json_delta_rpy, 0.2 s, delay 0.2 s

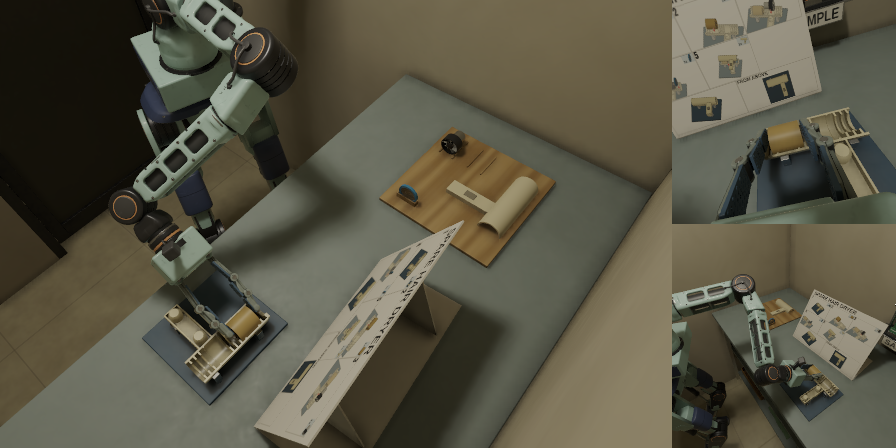R 626 -177 888, 80 27 -54, 33 -95 1, 56. Base. Camera 1102 -190 1770, -52 26 -82, 50 86 -5

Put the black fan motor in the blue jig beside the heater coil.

{"arm": {"position": {"x": -6.2, "y": 8.2, "z": 25.8}}}
